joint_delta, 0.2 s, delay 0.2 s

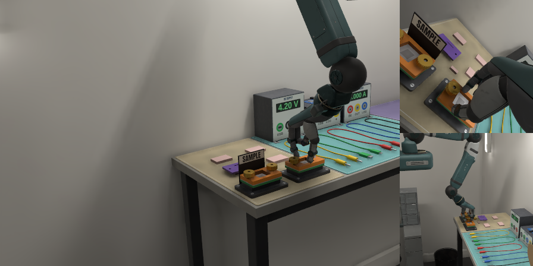R joints 1 86 123 -67 0, 375 7 53, 1 0 -100, 100 -2 1, 16, tips 16 25 124, 15 69 126, 6 43 74. Torso joints 900. Camera -325 759 430, 80 -52 -29, -56 -82 -8

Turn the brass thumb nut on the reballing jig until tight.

R439483473547501499t500501500i500499500m500500500
